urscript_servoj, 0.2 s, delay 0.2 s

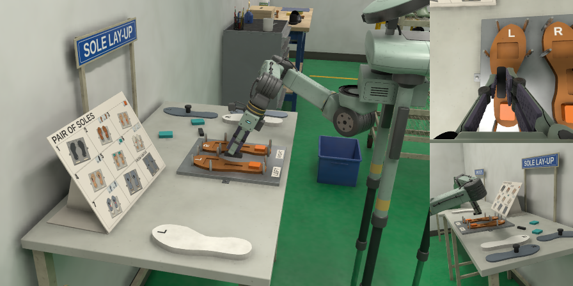R joints 36 106 -71 129 89 -92 -85, 616 203 91, 42 8 -90, 2 -100 -8, 17. Torso joints 595. Base. Camera 353 1550 712, 22 -89 -40, -97 -24 1
servoj([0.6340, 1.8536, -1.2387, 2.2562, 1.5592, -1.6005, -1.4800])
rq_move(219)
set_torso([0.595])
set_base([0.000, 0.000, 0.0000])

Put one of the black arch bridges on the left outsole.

servoj([0.6393, 1.8335, -1.2686, 2.2745, 1.5264, -1.5873, -1.4731])
rq_move(238)
set_base([0.000, 0.000, -0.0001])
